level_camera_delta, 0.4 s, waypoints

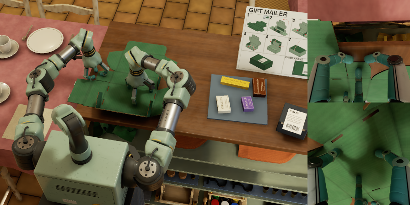R -110 1538 1250, -1 100 0, -96 -1 -28, 96, tips 0 -59 147, 45 27 146, -49 28 146. L -309 1554 1381, 12 99 -2, -29 6 96, 29, tips 0 23 133, 19 -11 132, -19 -11 132. Base. Camera 1555, -2 79 61, 100 3 0

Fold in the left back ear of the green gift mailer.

R503523497500499499510t500500500i517505501m501499501 L513505498500500500502t500500500i503500501m500500501 B500500500
